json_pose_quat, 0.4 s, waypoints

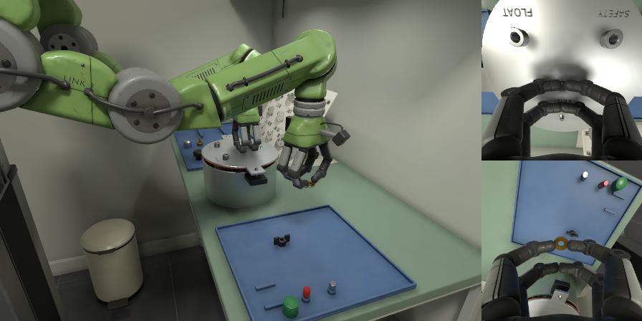R 499 -193 164, 0 0 -100, -97 -23 0, 14, tips 18 -15 131, 18 15 131, -18 2 128, -18 -12 129. L 505 93 131, 0 -3 -100, 14 99 -3, 2, tips 19 10 131, 18 -8 131, -18 -5 129, -18 5 129. Base. Camera 141 -639 465, 39 83 -41, 90 -43 -1
{"right": {"position": [0.499, -0.193, 0.164], "rotation": [0.001, 0.785, -0.620, 0.002], "gripper": 0.014, "thumb": [0.018, -0.015, 0.131], "index": [0.018, 0.015, 0.131], "middle": [-0.018, 0.002, 0.128], "ring": [-0.018, -0.012, 0.129]}, "left": {"position": [0.505, 0.093, 0.131], "rotation": [0.000, -0.068, -0.998, 0.014], "gripper": 0.002, "thumb": [0.019, 0.010, 0.131], "index": [0.018, -0.008, 0.131], "middle": [-0.018, -0.005, 0.129], "ring": [-0.018, 0.005, 0.129]}, "base": [0.000, 0.000, 0.000]}

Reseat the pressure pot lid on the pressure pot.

{"right": {"position": [0.498, -0.193, 0.165], "gripper": 0.000, "thumb": [0.018, -0.010, 0.128], "index": [0.018, 0.006, 0.126], "middle": [-0.018, 0.000, 0.127], "ring": [-0.018, -0.010, 0.128]}, "left": {"position": [0.505, 0.093, 0.122], "rotation": [0.001, -0.068, -0.998, 0.013], "gripper": 0.000, "thumb": [0.019, -0.007, 0.117], "index": [0.019, 0.019, 0.107], "middle": [-0.018, 0.019, 0.109], "ring": [-0.018, -0.019, 0.109]}}
